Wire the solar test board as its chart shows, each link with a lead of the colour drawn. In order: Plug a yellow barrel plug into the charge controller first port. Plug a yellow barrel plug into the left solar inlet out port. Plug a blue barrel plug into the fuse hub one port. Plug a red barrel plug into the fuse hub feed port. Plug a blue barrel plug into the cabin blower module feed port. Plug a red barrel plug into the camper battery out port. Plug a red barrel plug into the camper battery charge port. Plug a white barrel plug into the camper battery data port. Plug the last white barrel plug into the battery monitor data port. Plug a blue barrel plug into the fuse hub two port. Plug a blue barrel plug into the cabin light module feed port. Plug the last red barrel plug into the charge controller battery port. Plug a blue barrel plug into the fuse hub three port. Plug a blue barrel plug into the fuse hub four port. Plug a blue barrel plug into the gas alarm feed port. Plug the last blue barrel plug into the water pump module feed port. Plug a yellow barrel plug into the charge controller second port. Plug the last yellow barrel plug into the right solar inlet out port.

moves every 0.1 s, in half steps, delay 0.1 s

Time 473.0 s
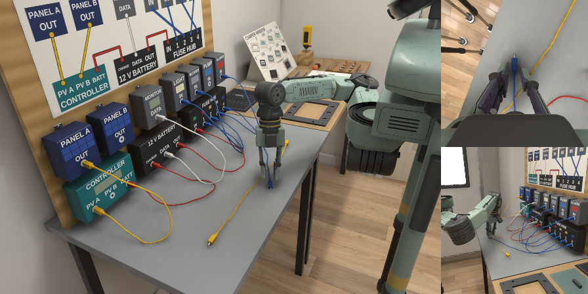C530 R531652466499598478400500505024e612608518

R500516500
hold
hold
R501502498500500500476
hold
hold
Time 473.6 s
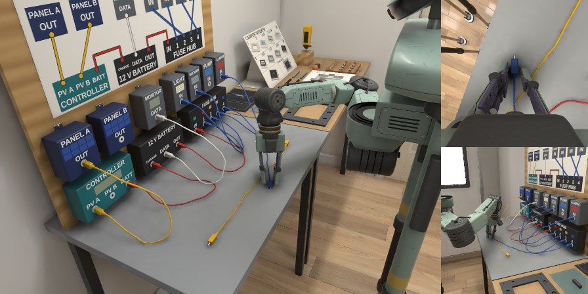C530 R531655466499598479400500505024e612610518

hold
R500500500
hold
hold
hold
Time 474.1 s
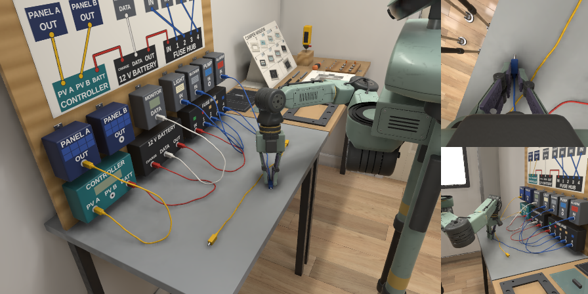C530 R531655466499598478400500505012e612611518

R500478500e498482499
R501454503500504500500e499470497
R502428515500516500500e511460493
R503410530500528500500e526450488
R504402544497542501500e537448481
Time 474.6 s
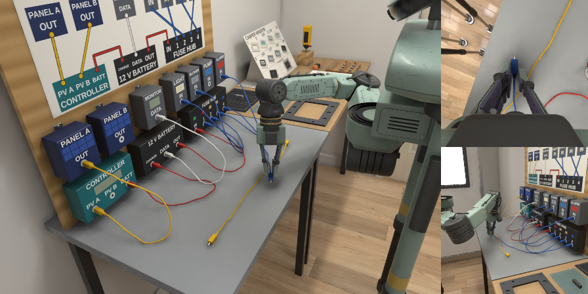C530 R531646467497598479401500510012e613605517

R504404556497554501500e543446475
R503408560498556499500e544444473
R505408561498558499500e537440469
R504408563500560500500e536442468
R504414563500558500500e527442467
